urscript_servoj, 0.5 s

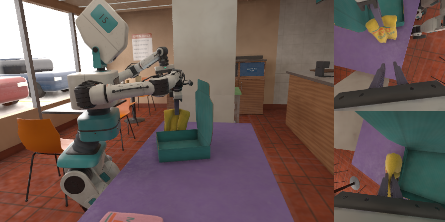R joints 94 -2 -87 70 100 -73 70, 473 162 184, 0 38 -93, 2 -93 -38, 8. L joints 107 64 -78 101 -80 111 -48, 437 348 302, 10 0 -100, -99 -5 -10, 30. Torso joints 295. Base. Camera 321 -1222 529, 6 97 -23, 100 -8 -4
servoj([1.6389, -0.0276, -1.5156, 1.2175, 1.7370, -1.2770, 1.2151]) # right
rq_move(239) # right
servoj([1.8631, 1.1151, -1.3527, 1.7651, -1.4011, 1.9353, -0.8328]) # left
rq_move(195) # left
set_torso([0.295])
set_base([0.000, 0.000, 0.0000])

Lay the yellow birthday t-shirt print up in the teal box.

servoj([1.6037, 0.1283, -1.5045, 1.3659, 1.7269, -1.2760, 1.2080]) # right
rq_move(241) # right
servoj([1.8627, 1.1150, -1.3530, 1.7660, -1.4018, 1.9349, -0.8323]) # left
set_base([0.000, 0.000, -0.0001])
